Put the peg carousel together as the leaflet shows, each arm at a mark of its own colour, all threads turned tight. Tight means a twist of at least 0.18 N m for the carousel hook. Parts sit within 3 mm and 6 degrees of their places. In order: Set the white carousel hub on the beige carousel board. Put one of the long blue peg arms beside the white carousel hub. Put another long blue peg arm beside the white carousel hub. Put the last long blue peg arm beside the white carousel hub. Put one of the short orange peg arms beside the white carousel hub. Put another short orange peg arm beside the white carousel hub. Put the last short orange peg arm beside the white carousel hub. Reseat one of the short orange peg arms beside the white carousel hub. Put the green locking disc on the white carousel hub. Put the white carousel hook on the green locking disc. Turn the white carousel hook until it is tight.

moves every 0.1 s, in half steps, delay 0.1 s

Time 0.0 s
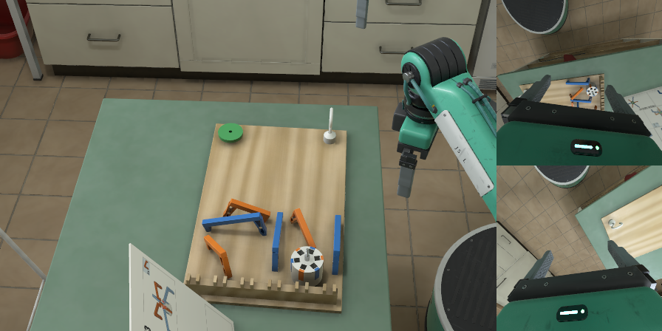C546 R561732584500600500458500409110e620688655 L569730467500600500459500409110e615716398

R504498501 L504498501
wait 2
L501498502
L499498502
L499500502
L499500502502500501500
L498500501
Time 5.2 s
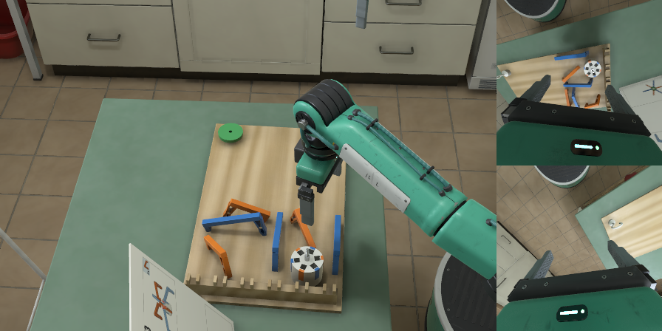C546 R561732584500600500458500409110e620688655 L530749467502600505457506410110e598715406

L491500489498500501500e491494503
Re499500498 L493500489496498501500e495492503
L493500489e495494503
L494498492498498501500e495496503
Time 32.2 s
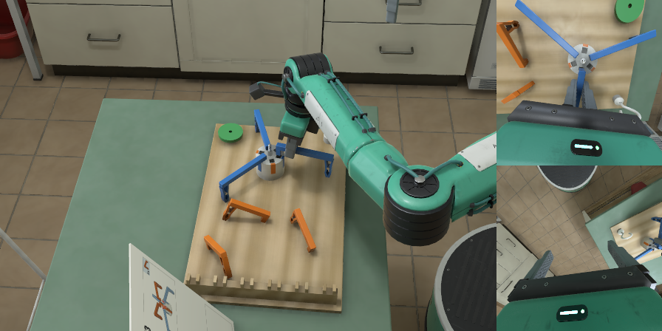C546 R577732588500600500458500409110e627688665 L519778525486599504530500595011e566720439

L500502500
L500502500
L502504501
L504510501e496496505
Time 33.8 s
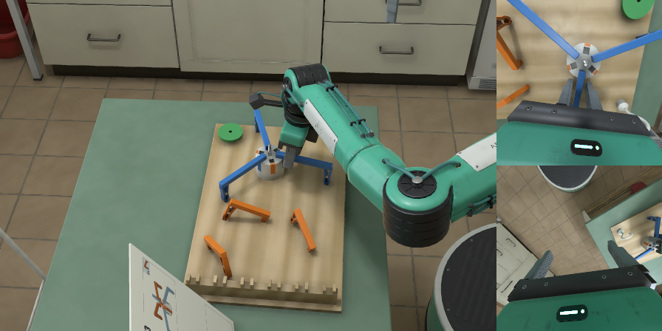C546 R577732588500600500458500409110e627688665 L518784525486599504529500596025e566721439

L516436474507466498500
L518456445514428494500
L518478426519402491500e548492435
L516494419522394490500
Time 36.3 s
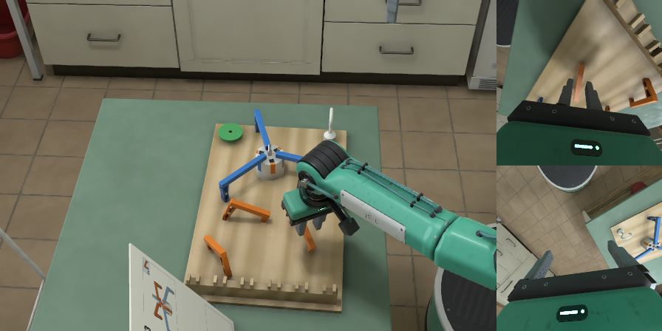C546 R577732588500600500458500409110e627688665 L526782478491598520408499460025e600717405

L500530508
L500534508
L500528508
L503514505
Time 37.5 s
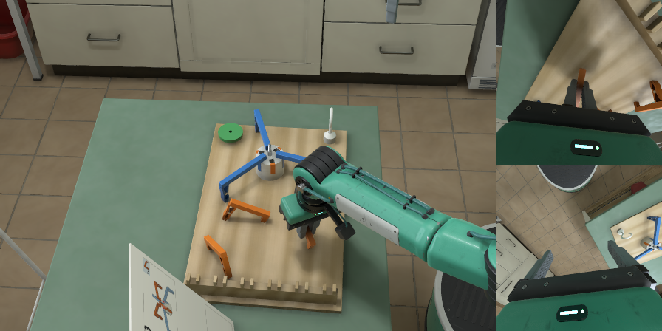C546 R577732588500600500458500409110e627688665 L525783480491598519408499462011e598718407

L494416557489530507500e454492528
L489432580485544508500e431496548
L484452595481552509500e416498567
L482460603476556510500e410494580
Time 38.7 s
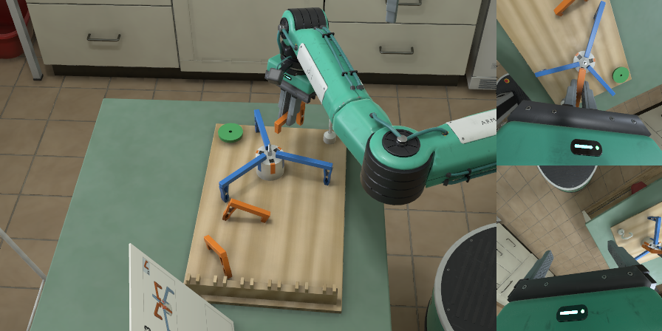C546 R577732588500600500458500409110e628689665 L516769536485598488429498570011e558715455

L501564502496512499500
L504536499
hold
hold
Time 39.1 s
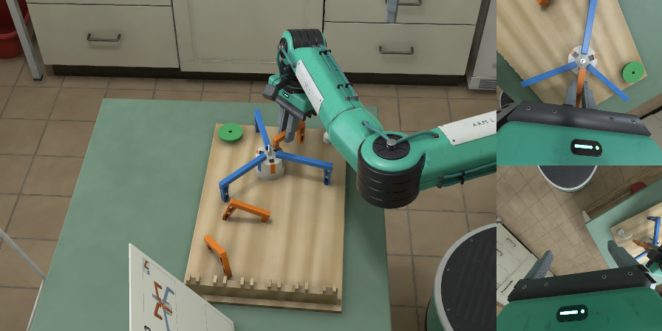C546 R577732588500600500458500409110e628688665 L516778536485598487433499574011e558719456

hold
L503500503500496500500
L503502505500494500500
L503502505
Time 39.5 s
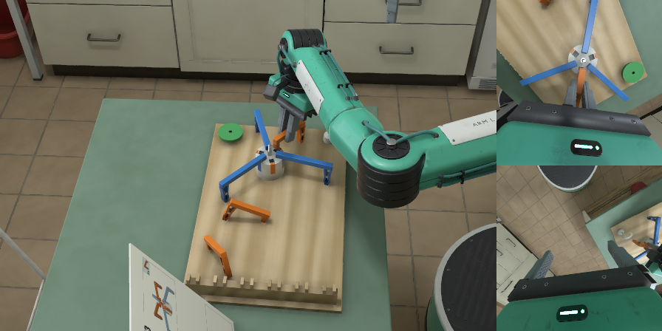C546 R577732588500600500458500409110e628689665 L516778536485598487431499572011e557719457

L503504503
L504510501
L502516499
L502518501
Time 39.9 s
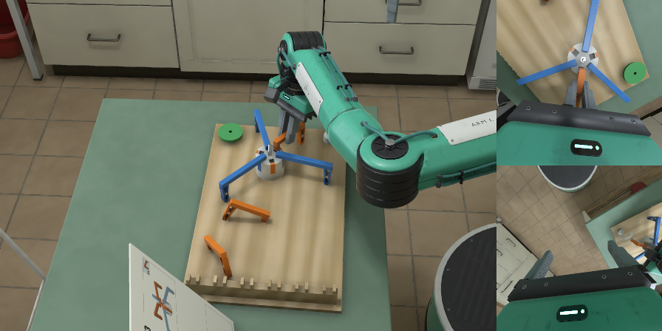C546 R577731588500600500458500409110e627688665 L516780537485598486431499572011e557720457

L502526501
L501526498
hold
L499518496
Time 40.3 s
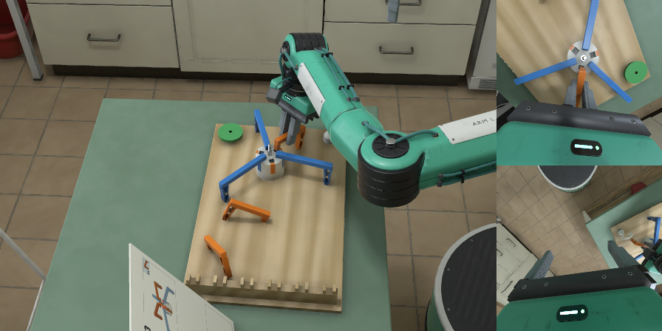C546 R577732588500600500458500409110e627689665 L517782537484598486431499572011e557721458

hold
L499512496
L499496496
L499480496
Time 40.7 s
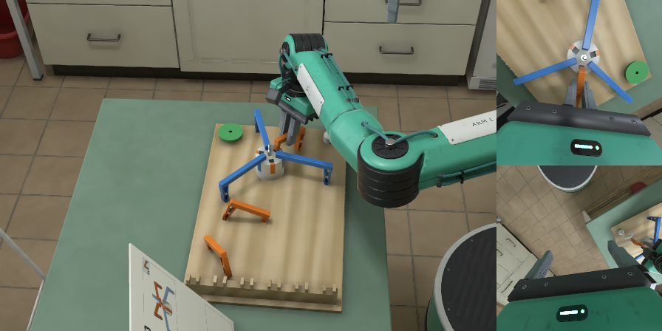C546 R577732588500600500458500409110e627689665 L517782537485598486431499572011e557721458

L499478496
hold
L504496499
L502500501
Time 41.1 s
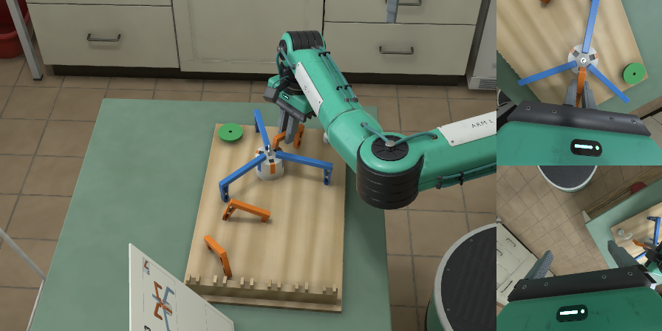C546 R577732588500600500458500409110e627689665 L516779536485598487431499572011e557720457

L502508501
L502516501
L502518501
L504518501
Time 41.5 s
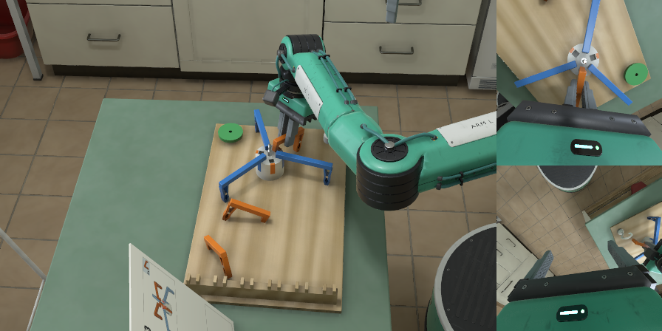C546 R577732588500600500458500409110e627689665 L516782536485598486431499572011e557721457

L504514501
L504512501501502496500
hold
hold
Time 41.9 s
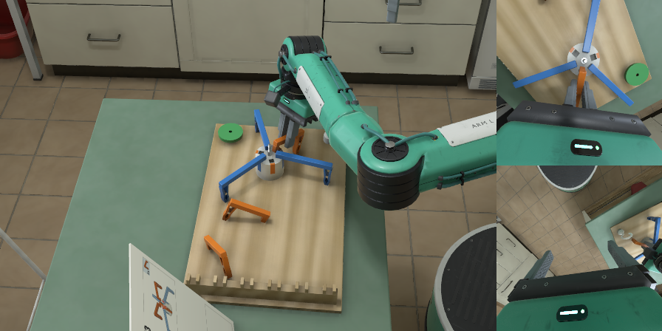C546 R577732588500600500458500409110e627689665 L516782536484598486431499572011e557722457

L502512501501500496514
hold
L502504501
L504494499502500501500
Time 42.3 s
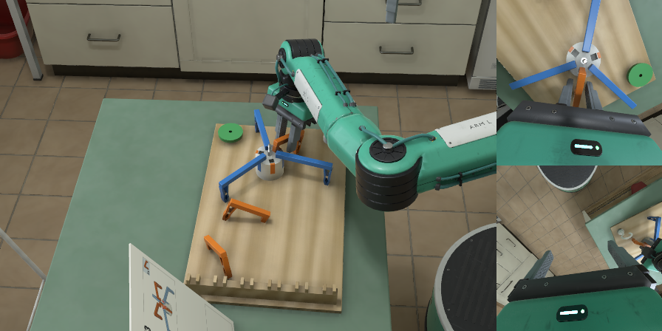C546 R576732588500600500458500409110e627689665 L516785536486598486431500572025e557722458

L504488501
L507464504
Re498504499 L509438505502492501500e498472501
L506428487508464507500
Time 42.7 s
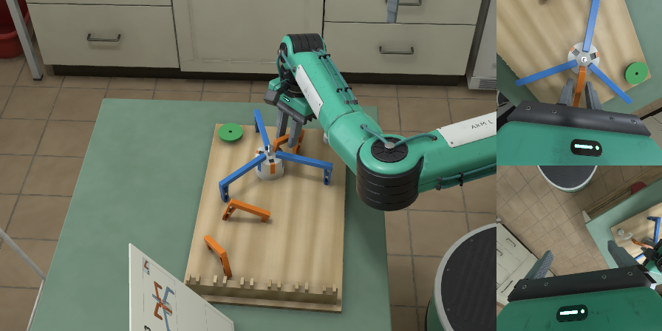C546 R577732588500600500458500409110e628689665 L517779537485598487430499572025e557721457

L498432466514434510500
L489460447519414512500
L483492437521406513500
L478506433521404513500e526506447
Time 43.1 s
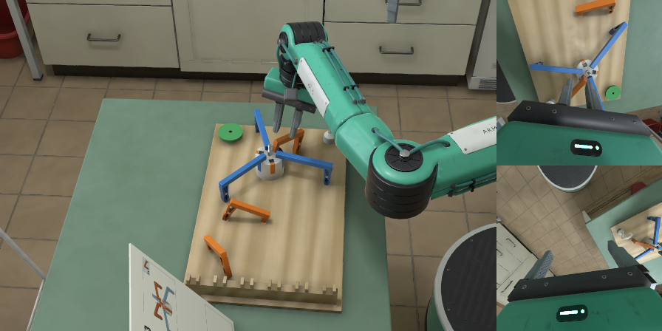C546 R577732588500600500458500409110e627689665 L515768528484598491404487526025e560717449

L478506433524402511500
L480506434524402509500
L481506432522404509500
L481506432523404507500
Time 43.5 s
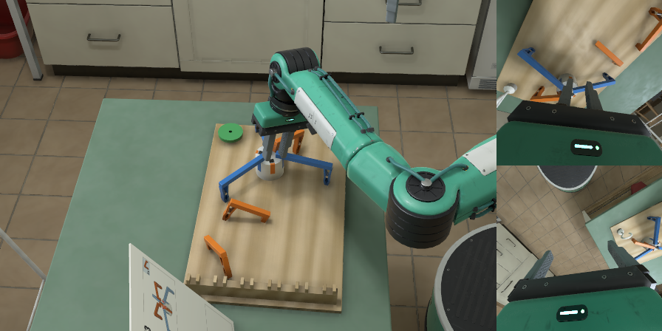C546 R577732588500600500458500409110e628689665 L509771511481598496420483443025e569720434

L480506434525404505500e530506461
L478514433525402505500e533502460
L479524437524410505500e529504467
L481540459516440503500
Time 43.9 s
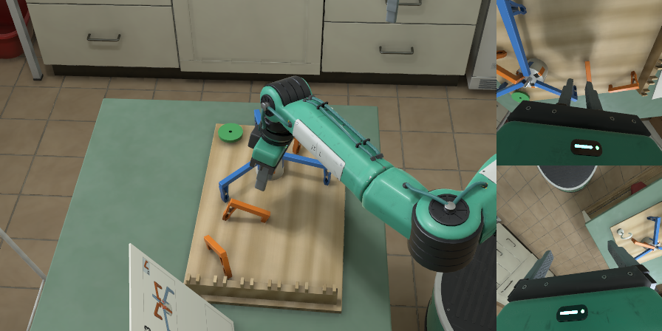C546 R577732588500600500458500409110e628689665 L503775496479598501480497402025e576721425

L484548483508474500500
L492534498504490501500
hold
hold
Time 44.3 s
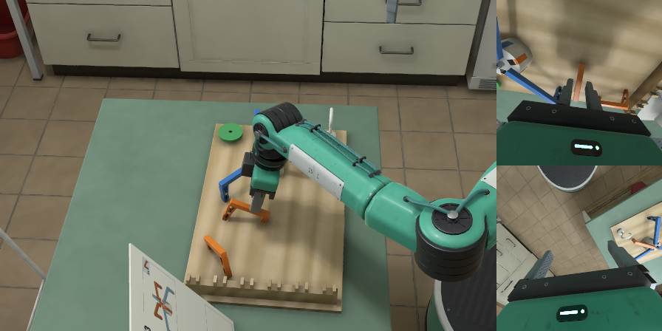C546 R577732588500600500458500409110e628689665 L501782494478598503493501400025e577723425

hold
hold
L502498501
Re496494501 L501508502e493492504
L499522502
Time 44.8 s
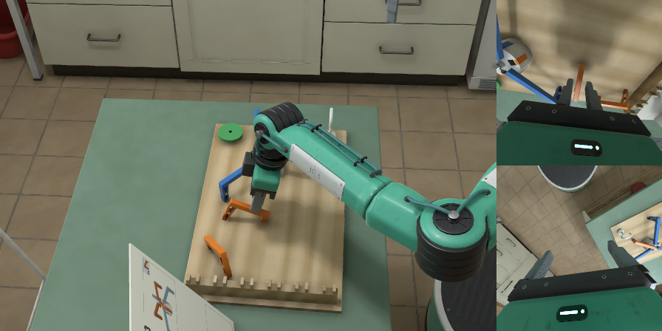C546 R577732588500600500458500409110e627688665 L501782494478598503493501400025e577723425

L498530501500502500500
L496534501
L496522501
hold
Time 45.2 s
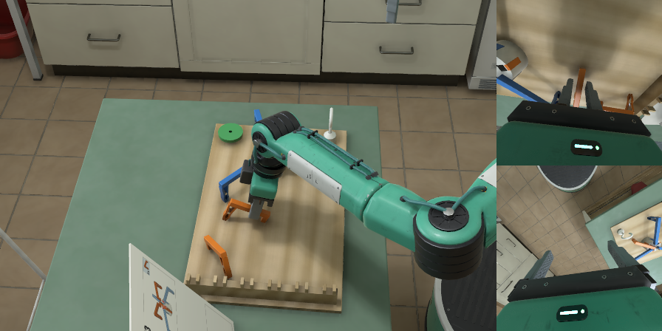C546 R577732588500600500458500409110e627688665 L499789494479598503492501400025e576724426

L504498501500500500475
hold
hold
hold
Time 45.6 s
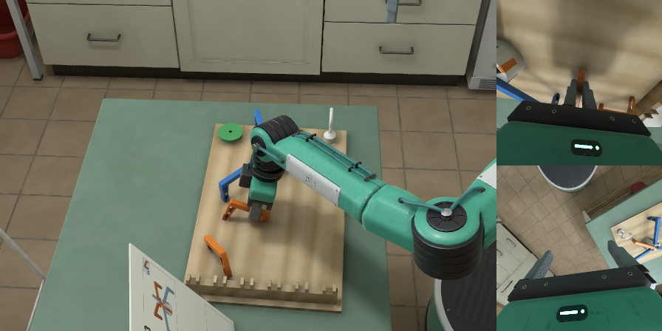C546 R577732588500600500458500409110e627688665 L499790494479598503492501400011e576724426

L501480502
L501452502
L503424503
L503402505498500499500
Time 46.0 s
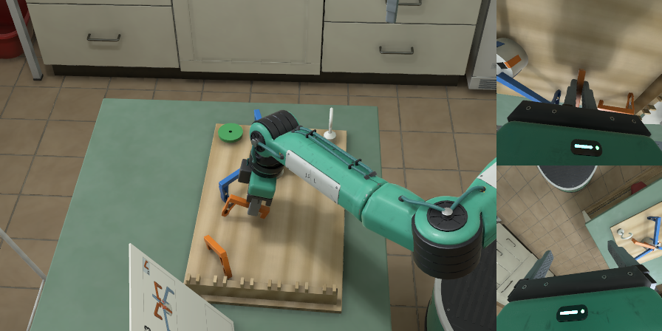C546 R577732588500600500458500409110e627688665 L499783494479598503492501400011e576722426

L501394519497502495500
L499404546496506486500e459470548
L495430574494510479500
L492460598493514475500
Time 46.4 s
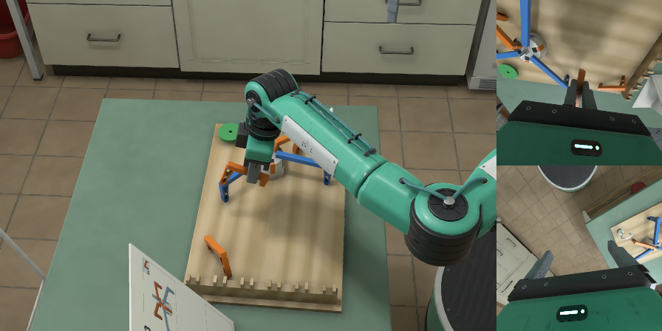C546 R577732588500600500458500409110e627688665 L499764499484599502489500401011e572718430

L493488607492516471500
L495504607493518469500
L497530595496516472500
L499562573498512479500e470522595
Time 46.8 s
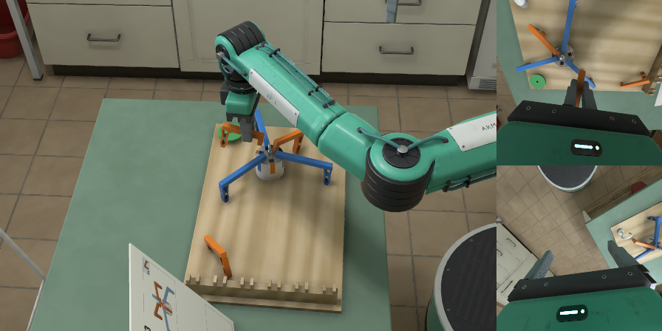C546 R577732588500600500458500409110e627688665 L497760521506600497477498403011e558716456

L501578544498508485500
L501568517498504491500
L503548503
L504520499
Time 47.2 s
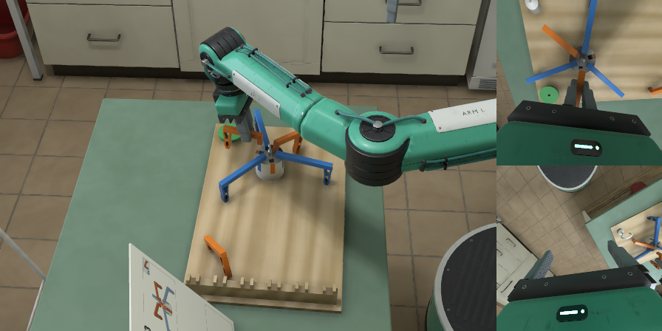C546 R577732588500600500458500409110e627688665 L497776532520598494470500405011e554723471

hold
L502496501
hold
hold
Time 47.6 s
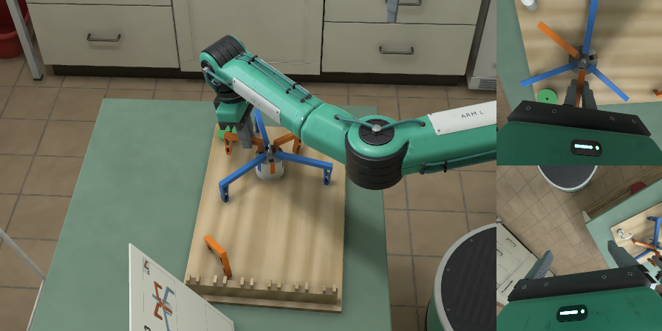C546 R577732588500600500458500409110e627688665 L497778532519598494470500405011e554723470

L504500499500498500500
L505502497
L504502499
L502506501
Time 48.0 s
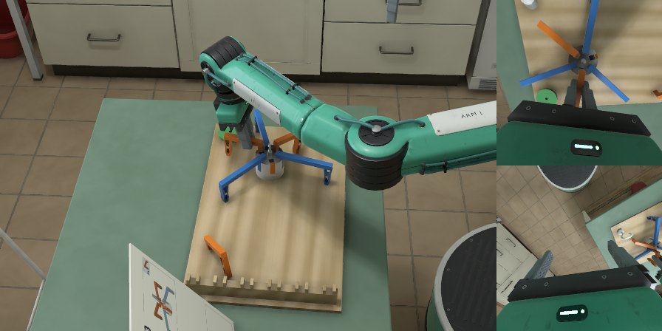C546 R577732588500600500458500409110e627688665 L497779532519598494471500404011e554723470

L502512501
L504518501
L504520501
L504514501
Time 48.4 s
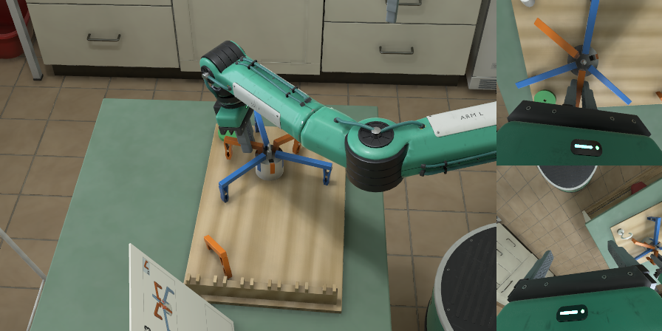C546 R577732588500600500458500409110e627688665 L497782532519598494471500404011e554725470

hold
L502498501
hold
hold
hold
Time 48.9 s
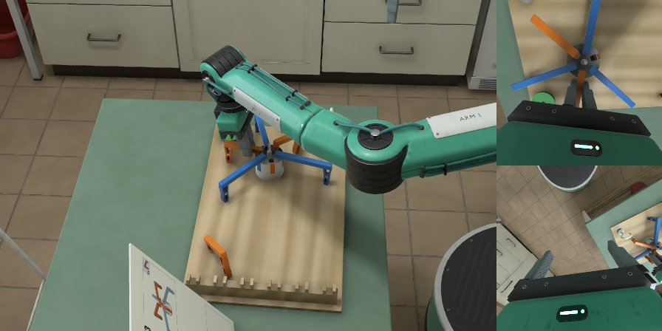C546 R577732588500600500458500409110e627688665 L497784532520598494471500404011e554726470

hold
L504498499
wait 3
L504498501500500500514
hold
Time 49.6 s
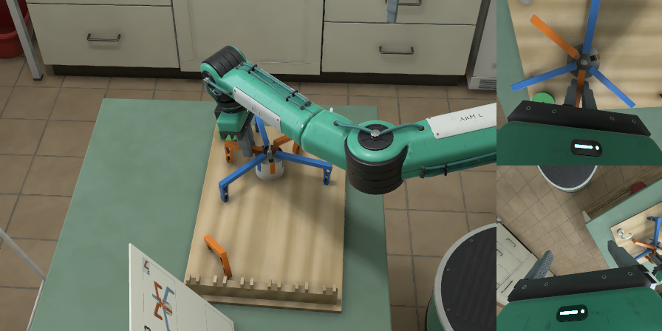C546 R577732588500600500458500409110e627688665 L497784532519598494471500404012e554726470

hold
hold
L498480499500498500500
L492450500500496500500
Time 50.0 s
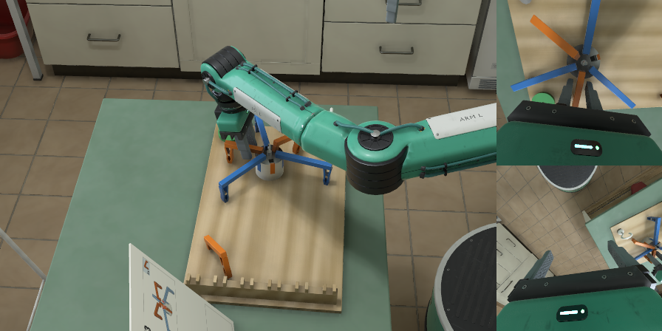C546 R577732588500600500458500409110e627688665 L497784532520598494471500404025e554726470

L486434485495476503500e496466507
L478440456485444508500
L475458430480420511500
L478486418478408512500
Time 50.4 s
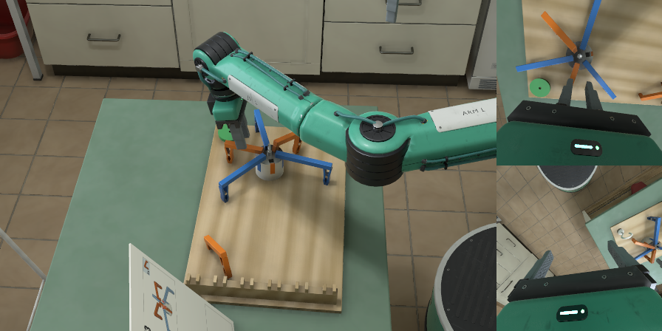C546 R577732588500600500458500409110e627688665 L493772527518598494493495400025e554720469

L481502417478404512500
L481506415479402515500e507498471
L481506417479402515500e510494472
L483504416478402517500e510500474
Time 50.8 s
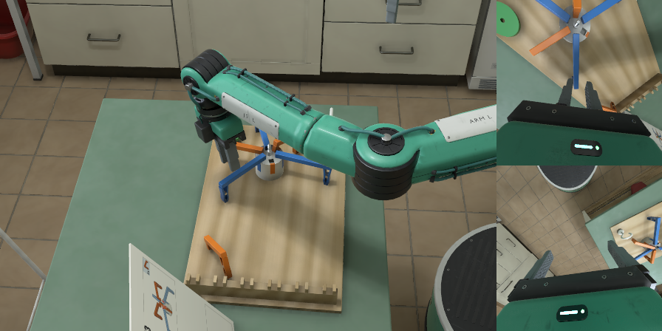C546 R577732588500600500458500409110e627688665 L488772508515598490561483423025e556719460

L483506418480402517500e512502474
L481506415482402520500
L481506415482402520500
L483508416482402520500
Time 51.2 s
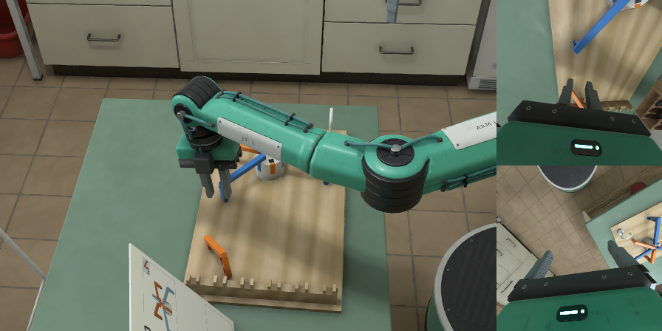C546 R577732588500600500458500409110e627688665 L482774487512598486599488499025e559719452

L489520430485422516500
L497538455490452512500
L501538475496478507500e503512497
L503516490
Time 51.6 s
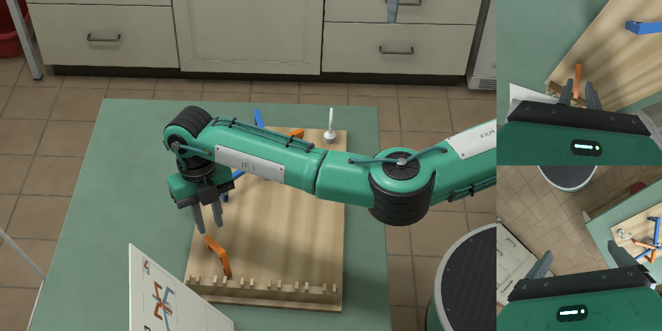C546 R577732588500600500458500409110e627688665 L480779474510598483588499547025e561722449

hold
L503496503500500500500
hold
hold
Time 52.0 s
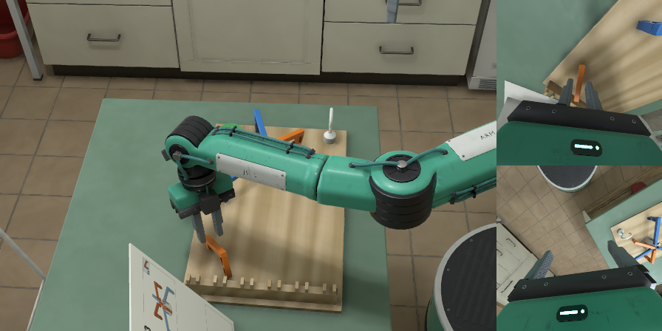C546 R577732588500600500458500409110e627688665 L480782473510598482587500550025e561722448

L506512500
L507528496500498500500
L508534494
L507528496
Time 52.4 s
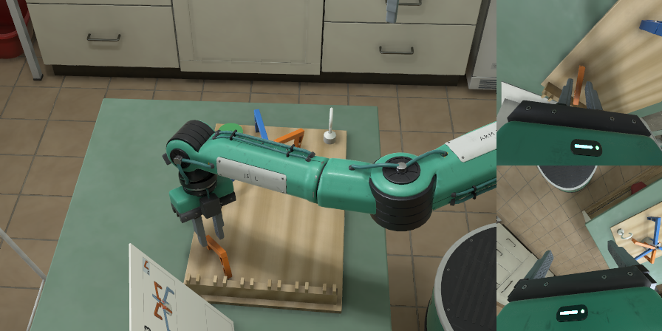C546 R577732588500600500458500409110e627688665 L480785472510598482587500550025e561723448

L505514497
L504502499499500502475
hold
L502496501500500500500
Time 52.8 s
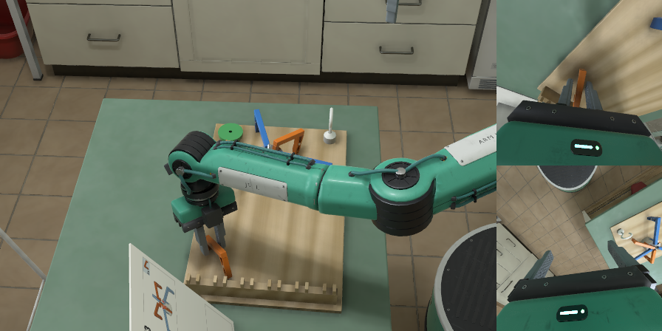C546 R577732588500600500458500409110e627688665 L481790472510598482586500550012e562725447

L502498501
L503492503
L503468503
L505438506502502501500
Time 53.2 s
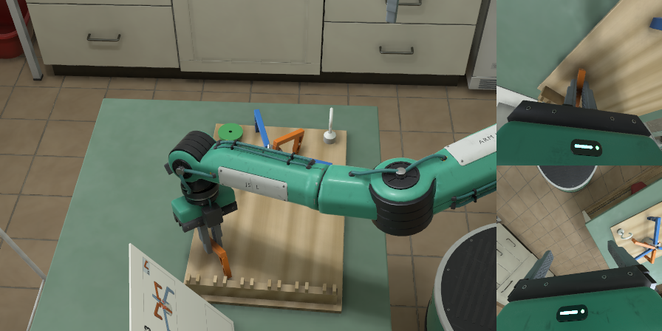C546 R577732588500600500458500409110e627688665 L481789472510598482586500550011e562724447

L517418520506504502500
L530410540510506503500e508464479
L545428566513510504500
L556454585519514506500
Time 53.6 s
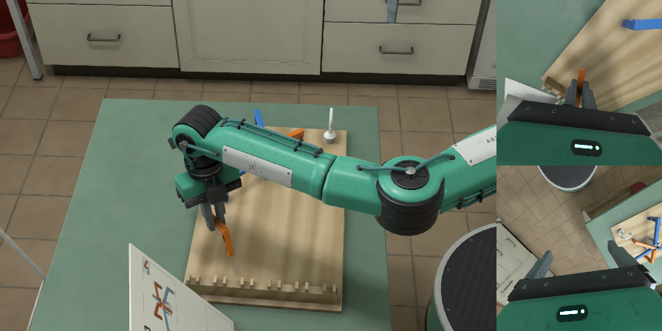C546 R577732588500600500458500409110e628688665 L485772478507599487588500547011e565718441

L561474595523516507500
L563484598524516505500
L565486598523516507500
L563490598522516509500e507504490
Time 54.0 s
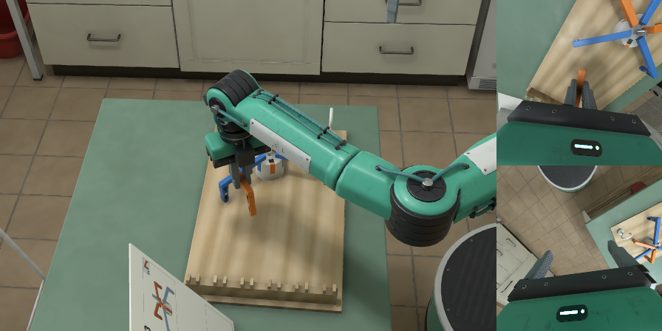C546 R577732588500600500458500409110e627688665 L498766499501600503594498535011e568719436

L559514590522516509500e507508492
L550542577521516508500
L531556549515512506500
L513556520509506505500
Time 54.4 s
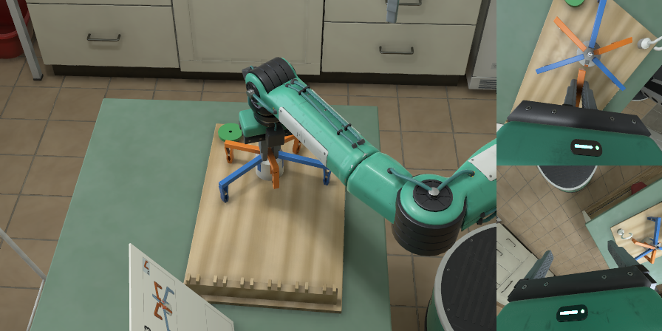C546 R577732588500600500458500409110e627688665 L509770515496599516597500525011e570721434

L505536506506502502500
hold
hold
hold
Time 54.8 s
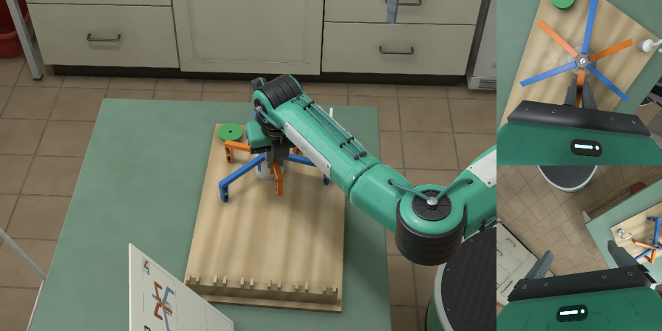C546 R577732588500600500458500409110e627688665 L510778517495598521598500522011e571724433

L502502501498498499500
L502508501498496501500
L504514501
L504516501
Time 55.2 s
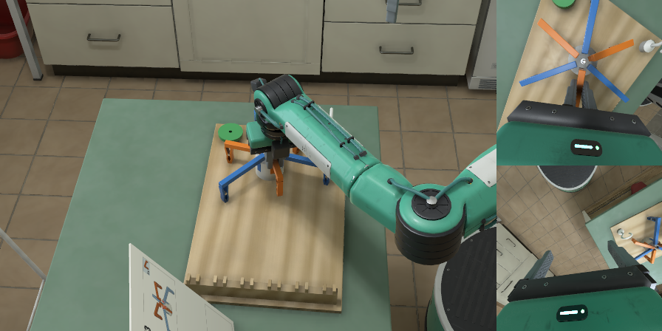C546 R577732588500600500458500409110e627688665 L510779517494598520597501524011e570725433

L502518501
L502518501
L504510501
hold
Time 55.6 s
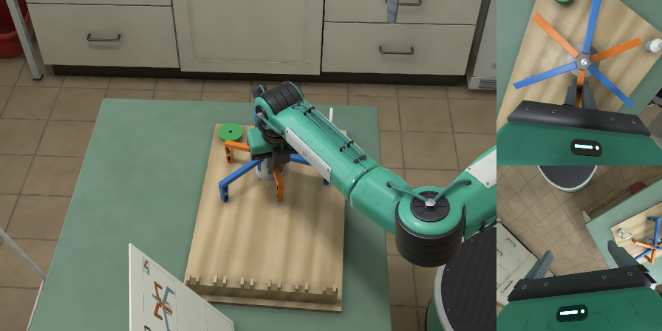C546 R577732588500600500458500409110e627688665 L510784517494598520597501524011e571726433

hold
hold
L502498501500500500514
hold
hold
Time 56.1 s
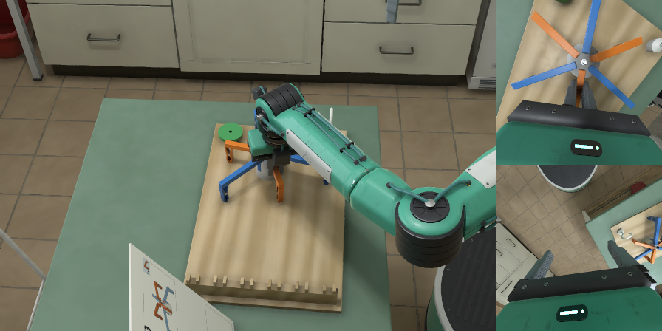C546 R577732588500600500458500409110e627688665 L510784517494598520597501524025e571726433

hold
L504480499500504500500
L506448493499512504500
L507440498495538509500
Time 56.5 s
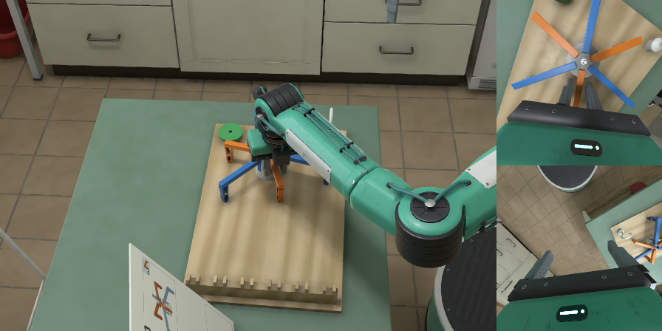C546 R577732588500600500458500409110e627688665 L510781517494598520598501521025e571725432

L510460509487572515500e487482515
L509480519484594518500e483486522
L508490521484600518500
L509494519483602516500
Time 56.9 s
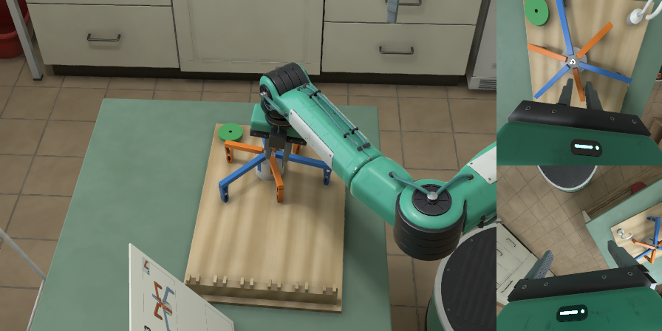C546 R577732588500600500458500409110e627688665 L512773519492599515593513465025e569722435

L508492521481602515500
L508492521481602513500e481492528
L510492524480602511500e481486528
L510490522481600509500
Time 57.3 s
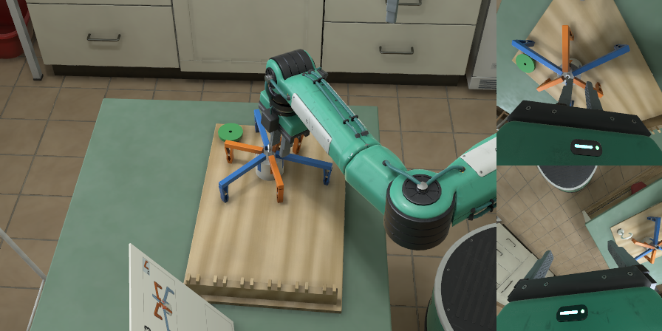C546 R577732588500600500458500409110e627688665 L513773523490599509547512413025e566721439

L510492522481602509500
L510492522479602506500
L510492522478602504500e482492532
L510492522477600501500e482484532
